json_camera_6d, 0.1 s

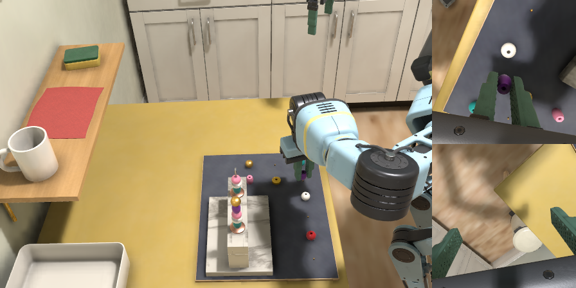R 283 -338 1312, 7 72 69, -50 62 -60, 110. L 217 74 1208, 7 72 69, -96 23 -14, 17. Camera 974, -7 -72 -69
{"right": {"position": [0.283, -0.338, 1.312], "rotation": [0.864, 0.300, -0.405, -0.499, 0.621, -0.604], "gripper": 0.110}, "left": {"position": [0.217, 0.074, 1.208], "rotation": [0.256, 0.657, -0.709, -0.964, 0.225, -0.139], "gripper": 0.017}}

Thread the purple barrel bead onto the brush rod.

{"right": {"position": [0.283, -0.338, 1.312], "rotation": [0.864, 0.300, -0.405, -0.499, 0.622, -0.604], "gripper": 0.110}, "left": {"position": [0.188, 0.056, 1.174], "rotation": [0.256, 0.655, -0.711, -0.964, 0.226, -0.139], "gripper": 0.000}}
